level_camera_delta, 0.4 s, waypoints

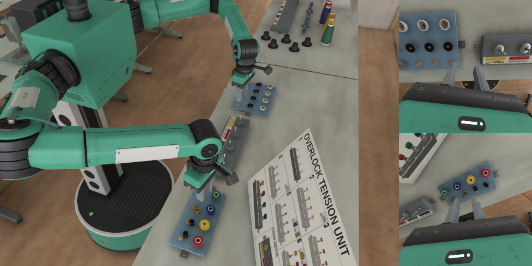R 0 687 467, 0 100 -1, -58 -1 -81, 27. L 159 744 973, -1 100 0, -55 -1 -84, 37. Base. Camera 848, -1 70 71, 100 2 0

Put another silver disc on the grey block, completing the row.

R500500500500500500500 L538521641500497500500 B500500500
